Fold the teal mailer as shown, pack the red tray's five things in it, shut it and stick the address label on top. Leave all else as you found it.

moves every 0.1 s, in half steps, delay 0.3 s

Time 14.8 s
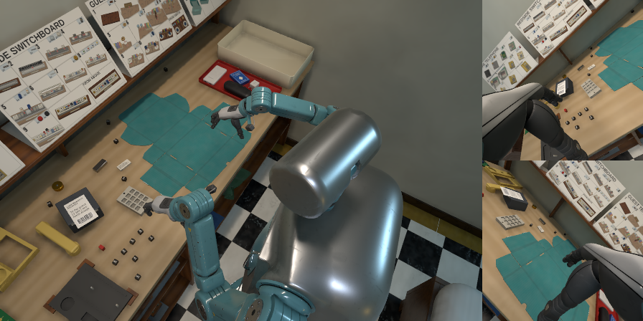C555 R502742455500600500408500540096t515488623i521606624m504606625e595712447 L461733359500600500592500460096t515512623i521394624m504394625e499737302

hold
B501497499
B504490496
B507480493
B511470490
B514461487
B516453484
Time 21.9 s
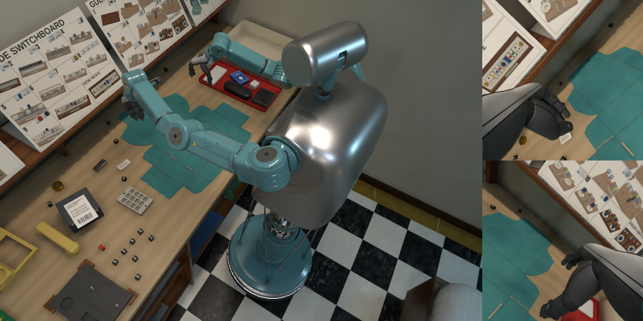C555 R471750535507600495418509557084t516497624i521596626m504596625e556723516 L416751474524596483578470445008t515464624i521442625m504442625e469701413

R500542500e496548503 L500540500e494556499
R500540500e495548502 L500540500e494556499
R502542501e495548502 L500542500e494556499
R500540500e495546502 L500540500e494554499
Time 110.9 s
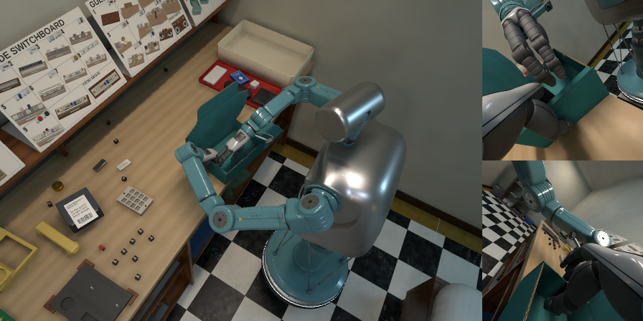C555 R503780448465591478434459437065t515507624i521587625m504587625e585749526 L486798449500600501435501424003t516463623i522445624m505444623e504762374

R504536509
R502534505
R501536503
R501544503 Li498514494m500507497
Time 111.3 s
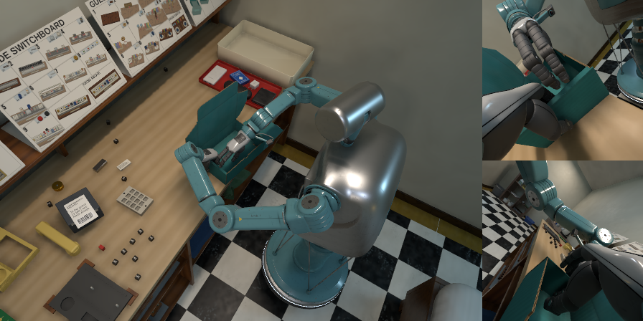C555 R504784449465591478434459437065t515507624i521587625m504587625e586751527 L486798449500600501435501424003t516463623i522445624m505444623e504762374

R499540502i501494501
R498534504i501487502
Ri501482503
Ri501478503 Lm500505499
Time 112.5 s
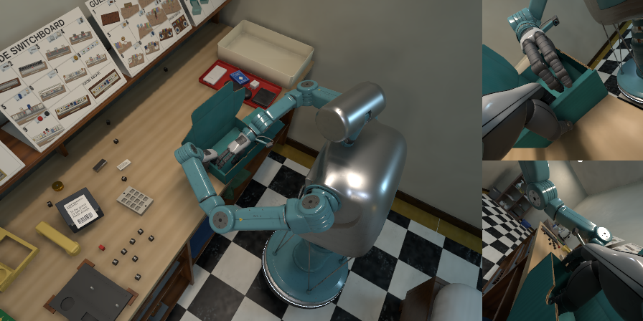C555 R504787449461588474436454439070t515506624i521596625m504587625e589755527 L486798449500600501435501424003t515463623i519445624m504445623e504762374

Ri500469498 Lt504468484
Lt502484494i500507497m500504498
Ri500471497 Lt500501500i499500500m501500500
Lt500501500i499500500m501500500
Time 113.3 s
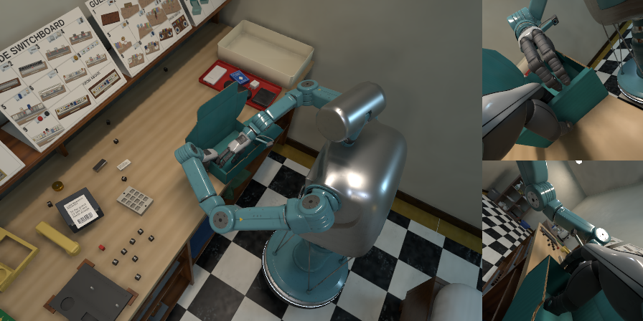C555 R504786449460588473436453439066t515506624i520588625m504587625e589755527 L486798449500600502435501424007t515465623i520443625m504442624e504762374

Ri500471497 Lt500506501i501492500m500491501
Li502494500m500494501
Li502498501m500499501
hold
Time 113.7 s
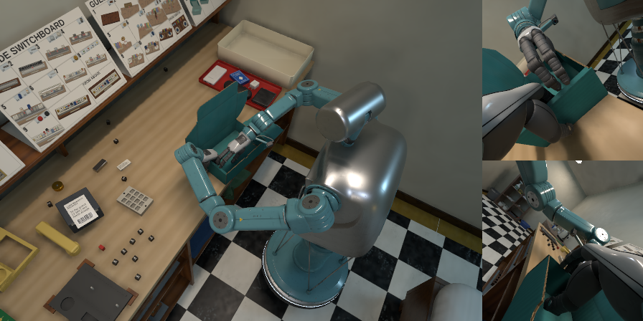C555 R504786449460588473436453439066t515506624i521588625m504587625e589755527 L486798449500600501435501424017t515469623i519438624m504437624e504762374

hold
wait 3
Ri501472497 L499502502498500499500
L500502500497500501500
hold
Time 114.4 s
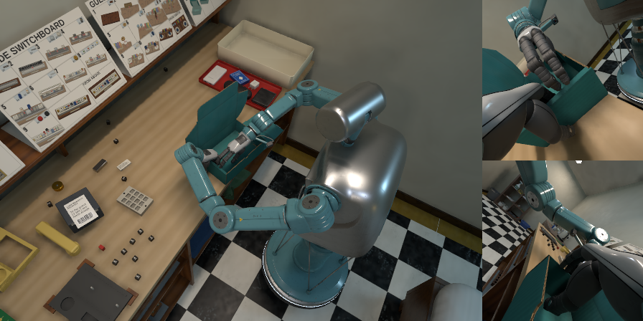C555 R504786449460588473436453439066t515506624i521587625m504587625e589755527 L486798449500600501435501424023t515472624i521434625m504434625e504762374

hold
L497504501
hold
Ri500473497
hold
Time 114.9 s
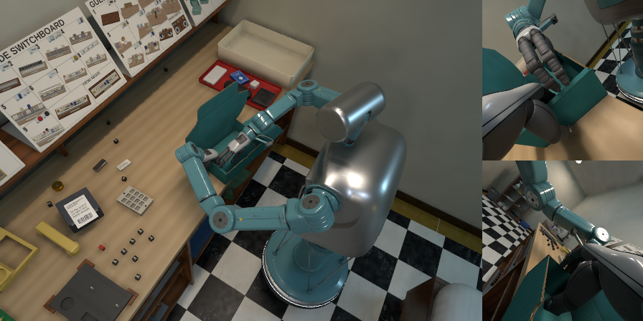C555 R503786449460588473436453439066t515506624i522587625m504587625e589755527 L486798449500600500435500424023t515472624i521434625m504434625e504762374

hold
Ri500473498
Lt500499500i500501500
L496504503t500495500i500505500m500505500
L496510503
Ri499473497 L498510504t500495500i500505500m500505500
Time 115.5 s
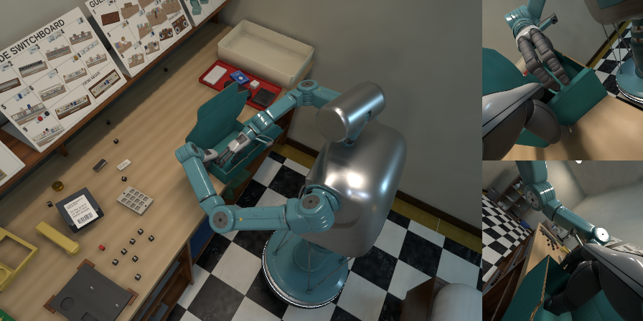C555 R504786449460588473436453439066t515506624i522587626m504587625e589755527 L486798449500600500435500424023t515472624i521434625m504434625e504762374

Lt500496500i500506500m500505500
Lt500496500i500505500m500505500
Lt500496500i500506500m500505500
Lt500501500i500506500m500505500
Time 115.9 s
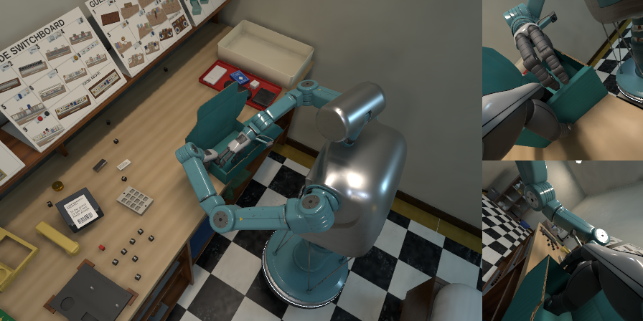C555 R504786449460588473436453439066t515506624i521587626m504587625e589755527 L486799449500600500435500424012t515467624i521439626m504439625e504762374

Ri501473497 L496504500t501492498i500506498m500502499
R498546504 L496504500t503478491i499513493m500506496
R498546504 L496504500497500501500t504466484i498520489m501509494
R501548503 L497504501496500503500t504466483i498522489m501511494
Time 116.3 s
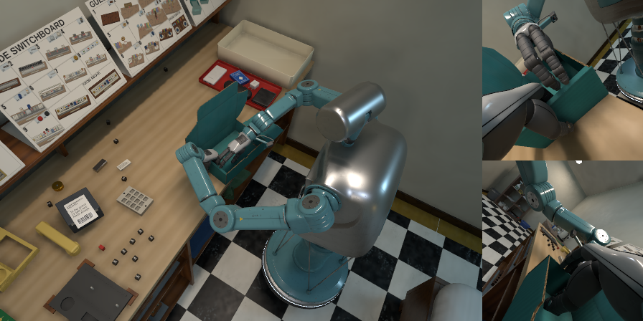C555 R504786449460588473436453439066t515506624i520587626m504587625e589755527 L486799449500600500435500424007t515466625i521444626m504444626e504762374

Ri500474497 L500506504493500505500
L501508503489500508500
L501508503492502507500
L499510502494502504500
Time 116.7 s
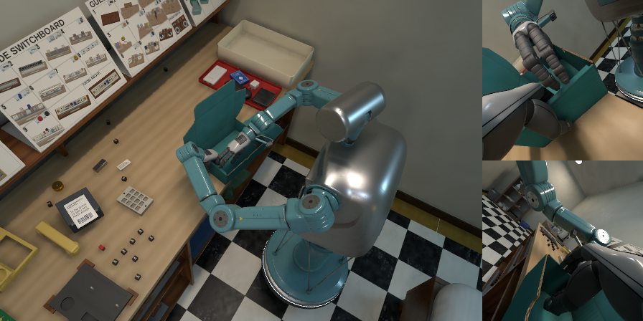C555 R503786449460588473436452439065t515506624i521587626m504587625e589755527 L486800449499600499435498424003t515463624i523445625m505444625e504762375

hold
L499510502497500501500
Ri500475497
hold
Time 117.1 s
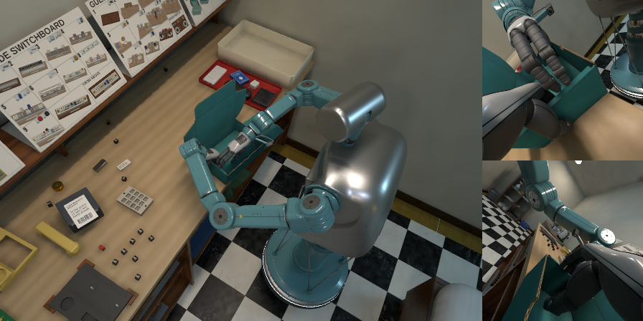C555 R504786449460588473436452439065t515506624i521586626m504587625e589755527 L486800450494600493435490424003t515463624i522446625m505445624e504761376

hold
R500520500i501476497
R500490500
R507456508
R520430522i500495499m500499500
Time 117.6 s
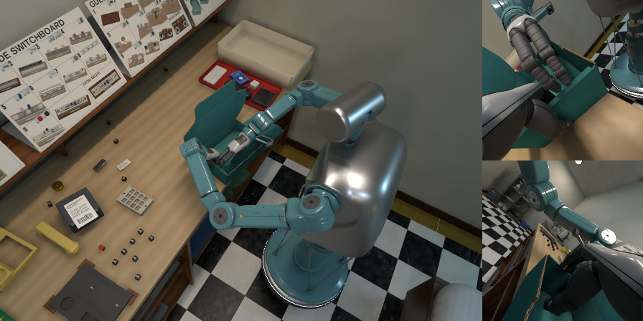C555 R504786449460588473436452439065t515506624i521586625m504587625e589755527 L486800450493599492435490424003t515464624i522446625m505445624e504761376

R535430541502502496500i500517502
R549448559t500502500i499519502m500498500 L498508499t503474489i498516493m500507497
R562470577499504497500i499514501 L498508499501500498500t501491497i499506498m500503499
R572486588496506498500t500503500i500505500m500497500e604470551 L498506499504500497500t500501500i500499500m500499500
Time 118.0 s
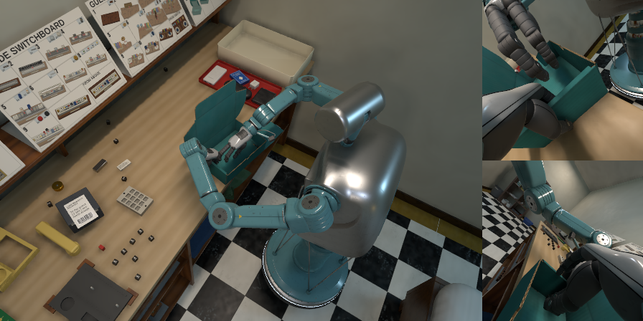C555 R506777451464591477434458438054t515507624i522564623m504587625e588748530 L486800450493599492435490424003t516463624i522446625m505445624e504761376

R574494592496506498500 L497506496505500496500t500501500m500499500
R576496593497504496500t500503500i500499500m500498500 L497504496505500496500t500499500
R576496593497504496500t500504500i500497500 L497502496505500496500t500499500
R576496593496506498500t500509500i500494500m500498500 L497500496505500494500t500502500i500498500m500497500
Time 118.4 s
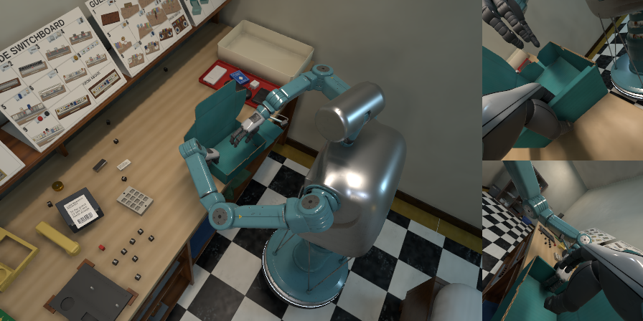C555 R519769467465591478431459441061t515508624i521583625m504585625e605741540 L486800450494600494435492424005t516465624i522445625m505444625e504761376

R576496593496506498500t500501500i500499500m500500501 L499500497505500494500t500508500i500490500m500490500
R576496593496506498500t500506500i500496500m500497500 L499498497505500496500t499503499i499494499m500495500
R576496593496506498500t500499500i500500501m500498500 L499484497t500506500i499492500m499493501
R570496587496504498500t500503500i500498500 L501464498t500502500i499497500m499498500
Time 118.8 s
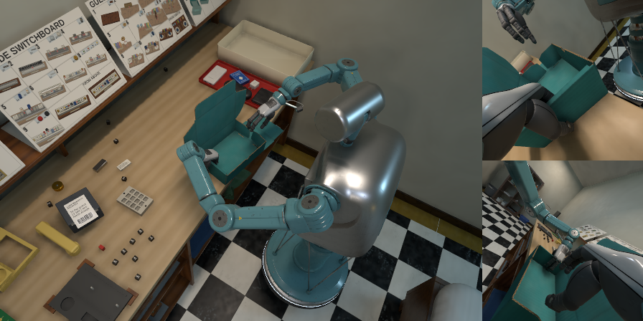C555 R535768487465591477428458444054t515513624i521581625m504583625e632736545 L486800449498600498435497424008t516466625i522443625m505442625e504762375

R544496554t500498500i500501500m500498500 L500442500t500507500i500493500m499492500
R516500522 L499426502t500502500i500498500m500498500
L501412503t500504500i500496500m500496500
L505406507503500499500t500499500i500499500m500499500
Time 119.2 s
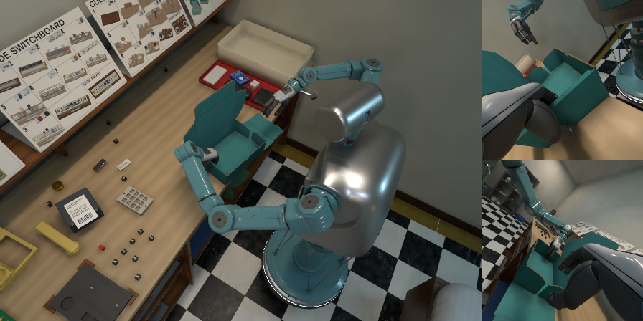C555 R550767504465591476426458448049t515516624i521579626m504581625e655730541 L486797449500600500435500424022t515472624i521435625m504435625e503761374

R500502500500502500500 L515434523504500500500i500501500m500501500
L527470543508500502500t500497500m500503500
L533492553510500503500t500496500i500504500m500505500
L536498557510500503500t500496500i500504500m500505500
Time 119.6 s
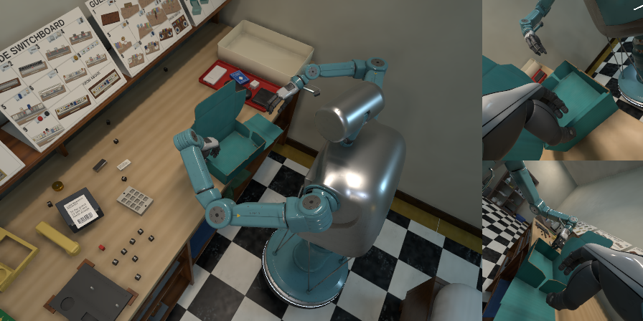C555 R554766508465591476426457448050t515515624i521579625m504579625e658729540 L486777450500600501435500424031t515476624i521430625m504430625e500754376

L534502556510500503500t500496500i500504500m500505500
L532508552508502502500t500496500i500504500m500505500e511506523
L523530539506500501500i500504500m500505500e512514513
L515554523506500501500t500497500i500504500m500505500
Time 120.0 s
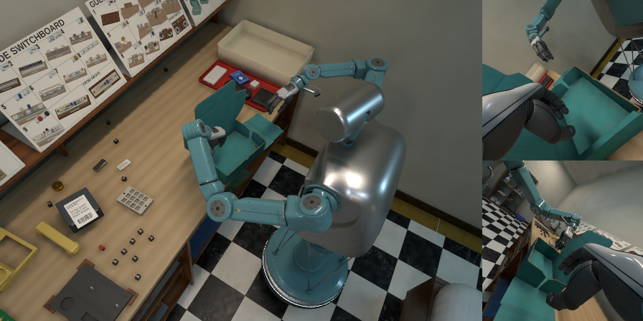C555 R554767508465590476425457449050t515514624i521579625m504579625e658729540 L493773460498600507435504424022t515472624i521434625m504435625e501754382

L508578511t500496500i500504500m500505500
L503590504i500504500m500505500
L500588500t500496500i500504500m500505500
L500578500t499496500i500504500m500505500
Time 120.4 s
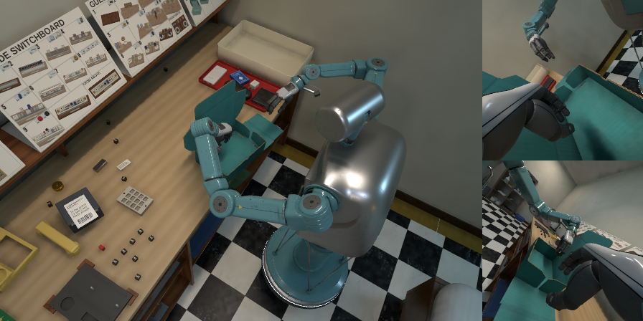C555 R554766508465590476425457449050t515514624i521579625m504579625e658729540 L498779469497599512435507425013t516468624i521439625m504441625e504757385

L500560500t499496500i500505500m500505500
L498542499t500496500i500505500m500503500
L498526499t500496500i500505500
L500526500
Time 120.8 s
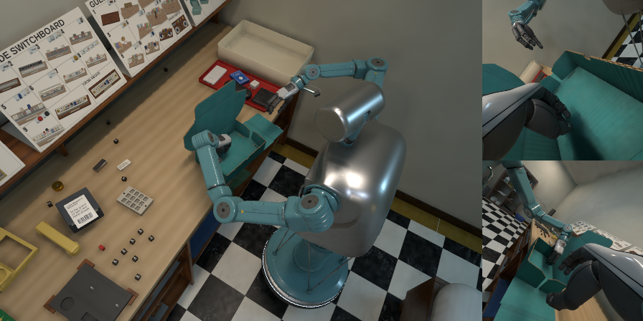C555 R554767508465590476425457449050t515514624i521579625m504579625e658729540 L499797470497599513434508425003t515463624i521443625m504447625e508765384

Lt501496499i499504498m500502499
Lt502482493i498514494m501507497
Lt504470485i498521489m501510494
Lt505467482i498523488m501510494
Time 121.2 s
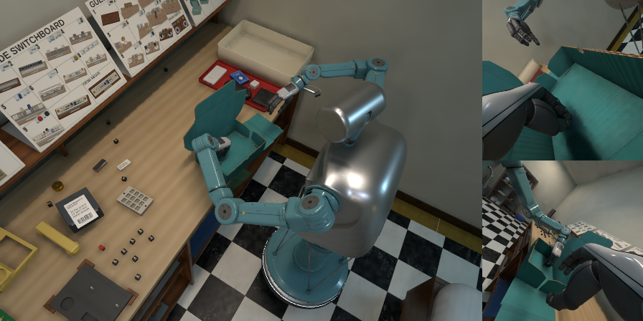C555 R554766508465590476425457449050t515514624i521579625m504579625e658729540 L498800470496599513435508425000t515459624i522448626m504449625e509766384

R497500505
R499500506
hold
hold
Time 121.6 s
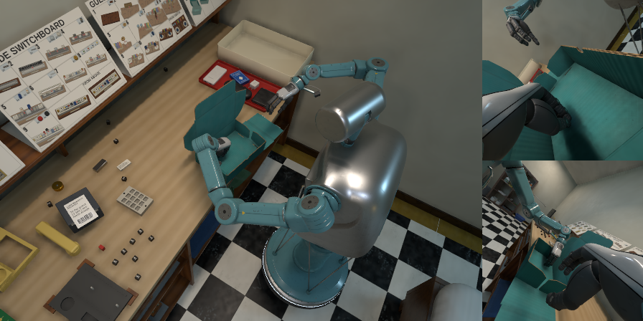C555 R554766508465590476425457449050t515514624i521579625m504579625e658729540 L498800469496599513435507425000t514457623i520451625m506453624e508766384

hold
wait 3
Re500510500 Le504508500
hold
hold
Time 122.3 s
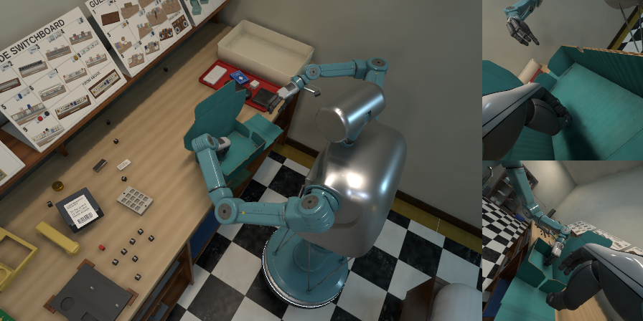C555 R554766509465590476425457449050t515514624i521579625m504579625e658729540 L498800470496599513435508425000t515457623i521451625m507453624e508766384

Re498512499 Le505508498
hold
Re501518498
hold
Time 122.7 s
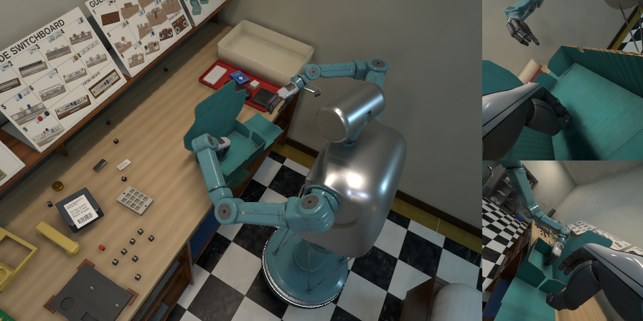C555 R554766509465590476425457449050t515514624i521579625m504579625e658730540 L498800470496599513435508425000t515457623i521451625m507453624e508766384

Re499526497
Re496538495
Re496546494
Re494558490
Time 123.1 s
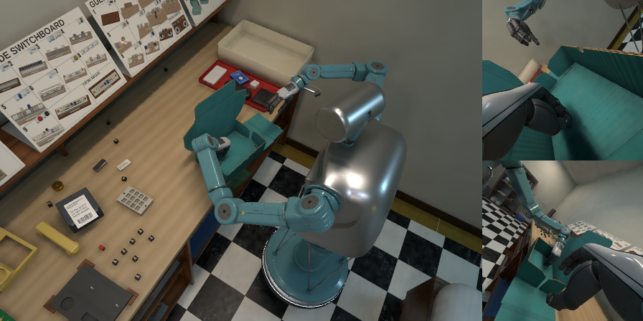C555 R554766509465591476425457449050t515514624i521579625m504579625e658733540 L498800470496599513435508425000t515457623i521451625m507453624e508766384

R497502501e488568487
Re481574484
Re475580478
Re469582473
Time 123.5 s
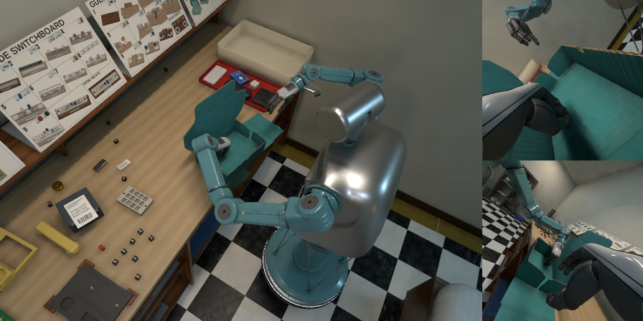C555 R554766509465590476425457449050t515514624i521579625m504579625e657743538 L498800470496599513435508425000t515457623i521451625m507453624e508766384

Re462580469
Re455578466
Re448574462
Re442568459
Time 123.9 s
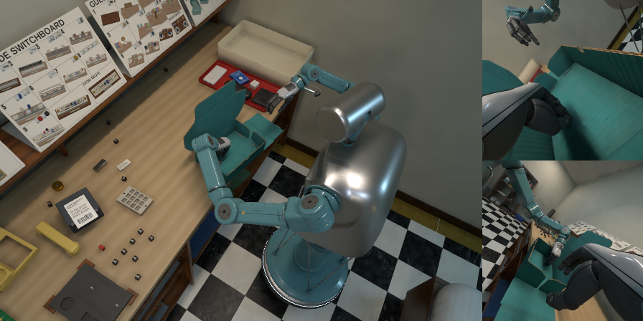C555 R554766508464590476425457449050t515514624i521579625m504579625e653761534 L498800470496599513435508425000t515457623i521451625m507453624e508766384

Re436560458
Re434552457
Re456530473
hold
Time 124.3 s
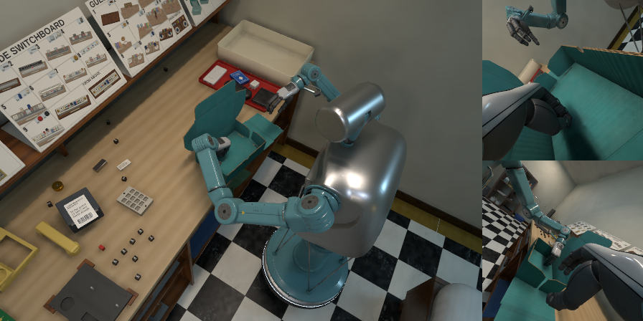C555 R554766508464590476425457449050t515514624i521579625m504579625e642777525 L498800470496599513435508425000t515457623i521451625m507453624e508766384

hold
R531532484487506512500t500501500i500499500m500499500
R563562465475516523500t500504500i500498500e591574367
R577574459468520527500t501512499i500492499m500496499
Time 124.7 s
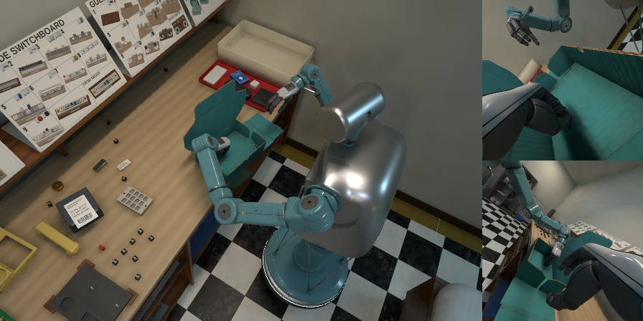C555 R554766508465590476425457449050t515514624i521579625m504579625e633784519 L498800470496599513435508425000t515457623i521451625m507453624e508766384

R575572464470520527500t500501500i500499500m500499500
R563566478475516523500
R549556492479512519500t499493501i500505501m500502501e561490403
R537548503484510514500t500495500i500504500m500503500e557478446
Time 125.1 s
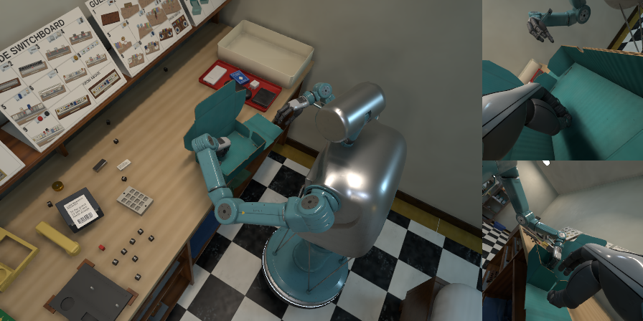C555 R564776502450580467428440464044t515518624i521576625m504578625e648796496 L498800470496599513435508425000t515457623i521451625m507453624e508766384

R531542509486508511500e547480466
R528542512488508510500t500495500i500505500m500505500e536482478
R527542514488508510500t500498500i500502500m500502500e531484484
R524542515488506510500t500494500i500505500m500505500e526486493
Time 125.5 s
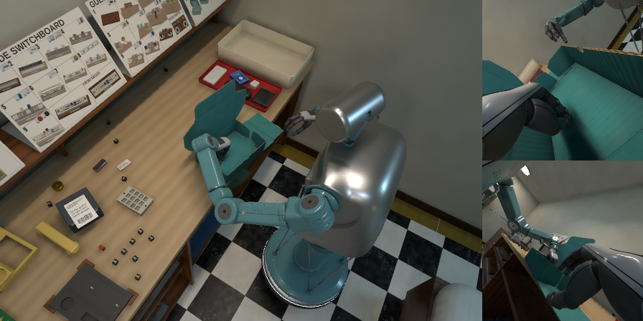C555 R576789499434564461436425483049t515515624i521579625m504579625e662795472 L498800470496599513435508425000t515457623i521451625m507453624e508766384

R520546515491506509500t500498500i500501500m500502500e521488502
R512558515493504505500t500495500i500505500m500505500e517490511
R506570514494504504500e502498514
R497578514t500497500e484510514
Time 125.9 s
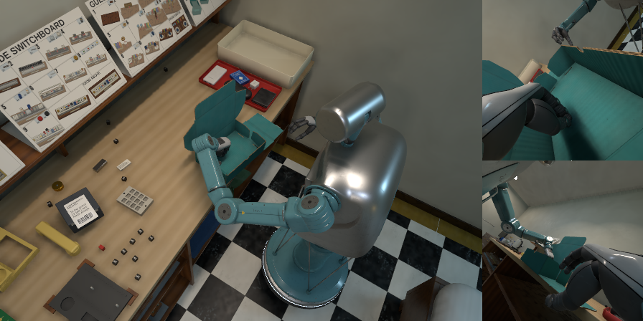C555 R582797502427555460442419493058t515510624i521584625m504583625e669792468 L498800470496599513435508425000t515457623i521451625m507453624e508766384

R490576511e473516513
R490548506
R496518503
hold
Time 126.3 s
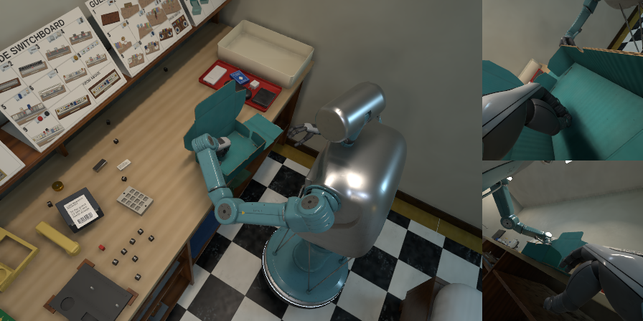C555 R583812504424552460445417498065t515507624i521587625m504587625e669792470 L498800470496599513435508425000t515457623i521451625m507453624e508766384

hold
R483510511
R465518520
R457514523
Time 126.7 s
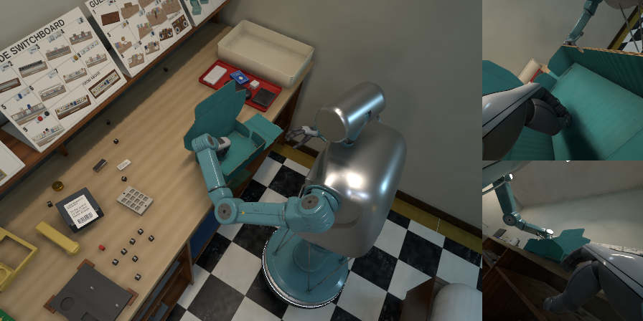C555 R582816505425552460444417497066t515507624i521587625m504587625e666793472 L498800470496599513435508425000t515457623i521451625m507453624e508766384

R460500520
R472470515500498500500
R483442507503494499500
R481434502505490498500
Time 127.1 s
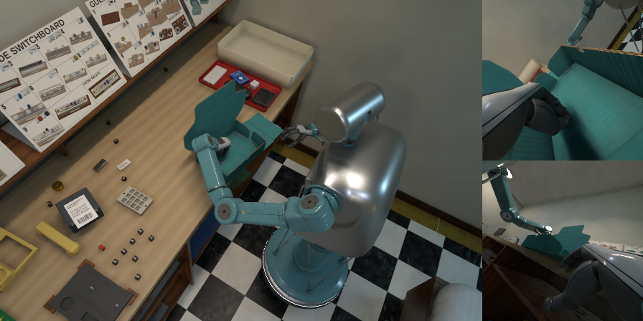C555 R576819508425552459444417497066t515507624i521587625m504587625e662795475 L498800470496599513435508425000t515457623i521451625m507453624e508766384

R472438502508486497500
R456444502513480497500
R445450501515474497500
R437458499515474497500
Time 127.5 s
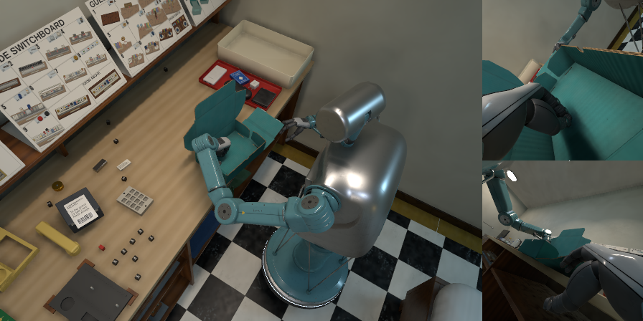C555 R572808509427553457444418493066t515507624i521587625m504587625e661795480 L498800470496599513435508425000t515457623i521451625m507453624e508766384

R433464499514476498500
R433466504514476498500
R434464507515476497500
R438458502513476496500m500502500
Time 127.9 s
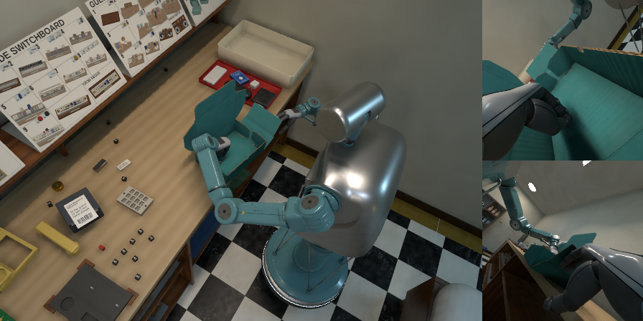C555 R559797509437561451445421472065t515507624i521587625m504587625e655794494 L498800470496599513435508425000t515457623i521451625m507453624e508766384

R443454498513476496500
R448450491513482497500
R452448484508488497500
R454456476503494499500
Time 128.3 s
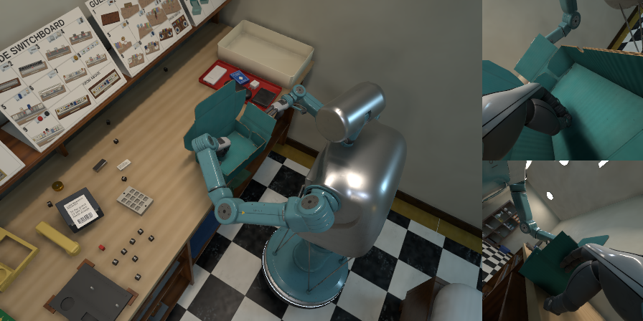C555 R548789509447566447450425457065t515507624i521587625m504586625e639791509 L498800470496599513435508425000t515457623i521451625m507453624e508766384

R454468472m500502500
R454484467500500500500m500501500
R456498464m500499500
R458514463m500499500
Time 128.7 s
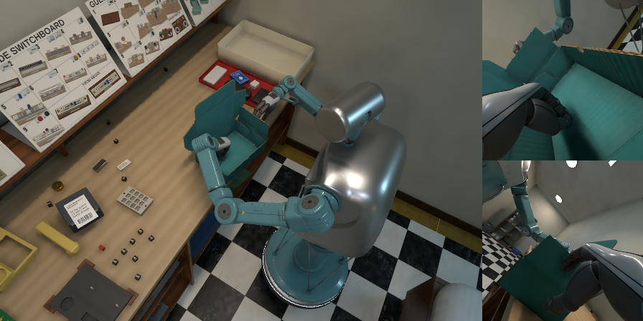C555 R536778505454571446454429447066t515506624i521587625m504588625e627786517 L498800470496599513435508425000t515457623i521451625m507453624e508766384

R464524466i499502500
R477518479
hold
hold
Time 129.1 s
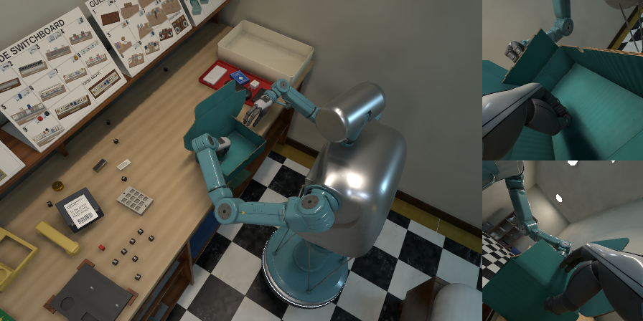C555 R528777498454571446454429446065t515506624i521586625m504587625e620787515 L498800470496599513435508425000t515457623i521451625m507453624e508766384

Ri501500500m500502501
R497504501500500500500t500497500i501502500m500505501
R496510500495498502500m500506501
R494518499490494502500i500502500m499506500
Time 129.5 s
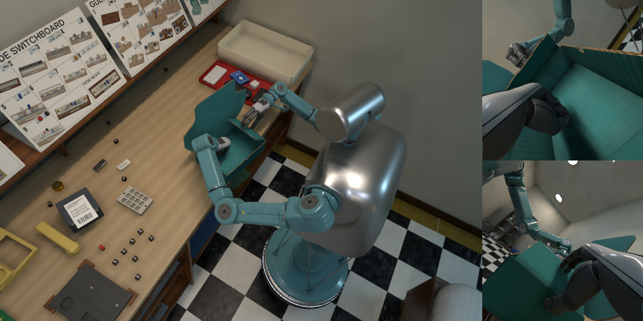C555 R526779495454571446454429447065t515506624i521588625m504586625e618788513 L498800470496599513435508425000t515457623i521451625m507453624e508766384

R494520499487492503500t500496500i500504500m499508500
R494520499487492503500t500497500i500503500
R494520499490494502500t500495500i500505500m500508500
R494520499495496497500t500497500i500502500m500504500
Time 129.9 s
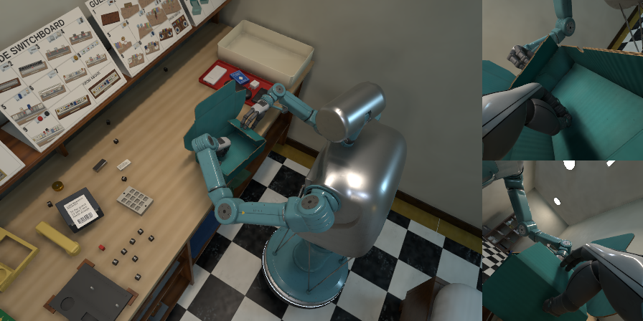C555 R525781494454567442456426449072t515504624i521590625m504591625e617789512 L498800470496599513435508425000t515457623i521451625m507453624e508766384

R494518499501496494500m501502500
R493516496508498488500t500503500i500497500m501499500
R493516496517500484500m500495500
R493516496521500481500t500505500i500498500m500492500
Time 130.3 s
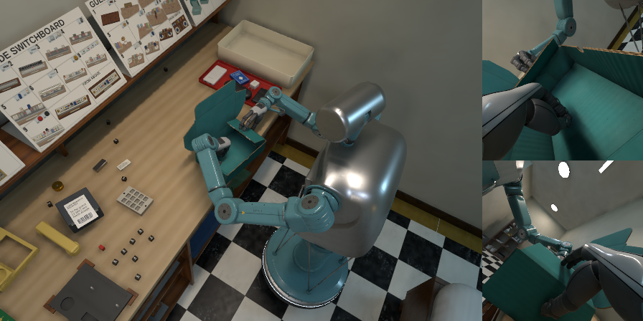C555 R525785494456563436458423452083t515499624i521595625m504600625e615789510 L498800470496599513435508425000t515457623i521451625m507453624e508766384

R495514497523500482500t500501500m500499500
R495516497523502482500t500506501i499495501m500500501
R495516497523502482500
R496516498520500483500t500507500i500494500m500498500e494480521
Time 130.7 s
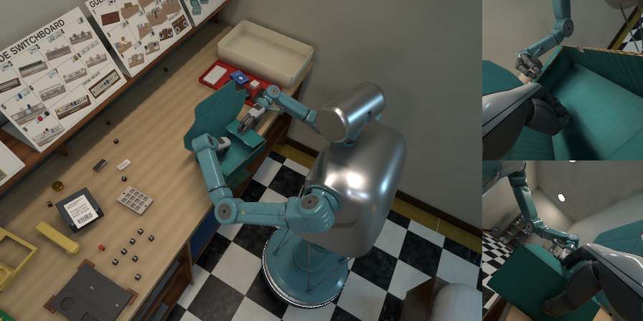C555 R524788493463573443452432444078t515502624i522593625m504596625e614787512 L498800470496599513435508425000t515457623i521451625m507453624e508766384

R497514501517500484500i500496500
R497514501517500484500
R497514501516500486500t500503500i500495500m500496500
R499516502515500488500t500503500i500494500m500496500
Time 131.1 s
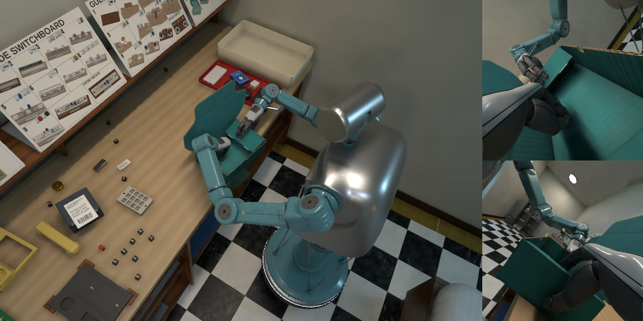C555 R524791493474587457443451434068t515509625i521589626m504595626e613784517 L498800470496599513435508425000t515457623i521451625m507453624e508766384

R500514504513500488500t500503500m500496500
R500514504513500488500t500504500i500495500m500496500
R500512504513500488500i500495500m500496500
R501512503512500490500t500504500i500494500
